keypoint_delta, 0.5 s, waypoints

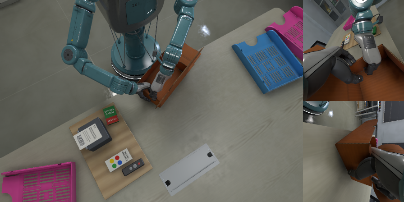R -7 974 359, 41 79 -45, 65 9 76, 5, tips 15 38 123, 21 58 124, 4 58 123. L 26 902 371, -1 100 -2, 46 3 89, 48, tips 15 -14 125, 21 -79 125, 4 -76 123. Base. Camera 1744, 0 94 33, 100 0 0

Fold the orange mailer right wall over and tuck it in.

R499506499505500506498499499t505512496i500498499m500495497 L500517500504499509500502501t500500500i500499500m501492505 B500500500
